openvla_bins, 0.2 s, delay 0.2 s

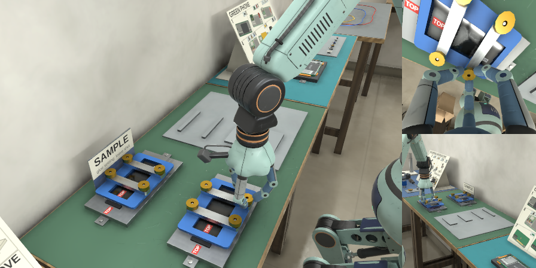R 99 133 692, 2 83 56, 47 -50 73, 21, tips 0 -19 145, 16 9 145, -16 9 144. Base. Camera 554, -2 -83 -56

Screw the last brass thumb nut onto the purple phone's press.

128 128 128 128 132 131 12 128 128 128 128 128 128 128 128 128 128 128 128
